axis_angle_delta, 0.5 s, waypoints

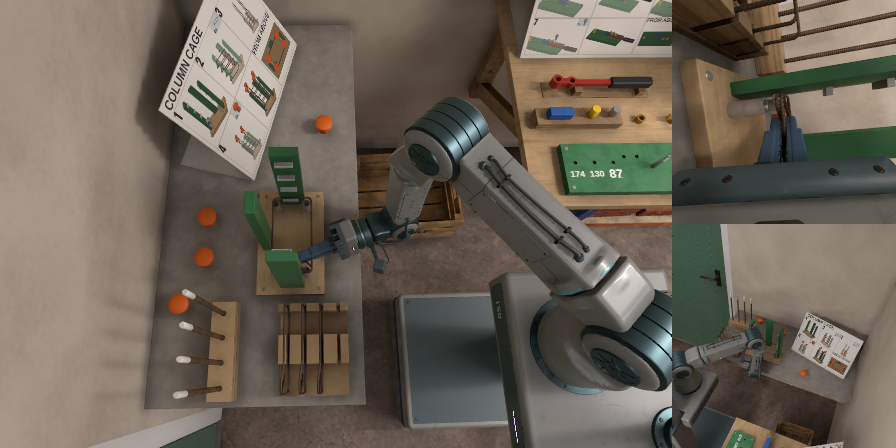R 538 -208 73, 94 32 -12, 14 -5 99, 5. Base. Camera 491 33 1028, -2 -31 -95, -100 3 2

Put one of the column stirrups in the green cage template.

position: 0.7 0.0 -0.3; rotation: 0.10 -0.42 -0.90 0.6; gripper: 0.0
base: 0.0 0.0 0.0
